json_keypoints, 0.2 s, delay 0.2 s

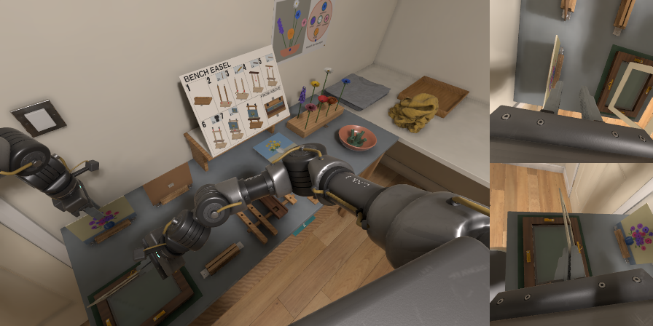R 423 138 145, 10 70 -70, 87 28 41, 2. L 633 243 175, 1 -16 -99, -95 -32 4, 30. Base. Camera 124 -30 785, 63 -26 -73, -38 -93 0
{"right": {"points": [410.4, 54.0, 228.9, 413.4, 135.4, 140.1, 432.3, 141.5, 149.0]}, "left": {"points": [631.6, 261.4, 293.2, 608.8, 234.6, 175.7, 656.4, 250.6, 173.6]}, "base": [0.0, 0.0, 0.000]}

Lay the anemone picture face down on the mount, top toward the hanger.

{"right": {"points": [410.8, 53.8, 229.2, 414.4, 135.5, 140.8, 431.8, 141.1, 148.9]}, "left": {"points": [675.6, 239.5, 289.2, 654.1, 232.4, 168.7, 702.0, 247.3, 169.8]}, "base": [0.1, 0.0, 0.000]}
